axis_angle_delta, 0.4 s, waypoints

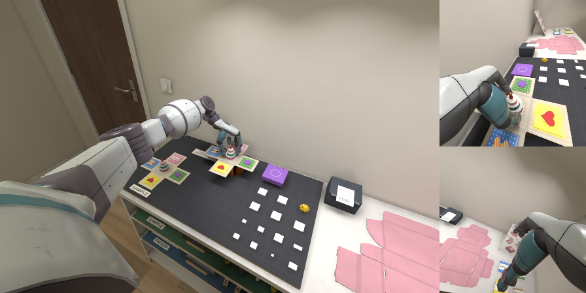R 632 -442 534, 0 0 -100, 100 0 0, 119, tips 21 -14 152, 30 130 154, 6 130 155. L 764 497 109, -27 -28 -92, -71 71 -1, 26, tips 21 -26 153, 22 -87 154, 9 -56 78. Base. Head 39 37. Camera 142 55 723, 62 51 -60, 63 -77 0

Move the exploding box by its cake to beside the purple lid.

right position: -0.1 0.0 0.0; rotation: 0.97 -0.20 0.12 0.1; thumb: 0.0 0.0 0.0
left position: 0.7 0.2 -0.1; rotation: 0.56 -0.44 -0.71 0.8; gripper: 1.0; thumb: 0.1 -1.0 -0.1; index: 0.1 1.1 -0.2; middle: 0.0 0.0 0.0
base: 0.0 0.0 0.0
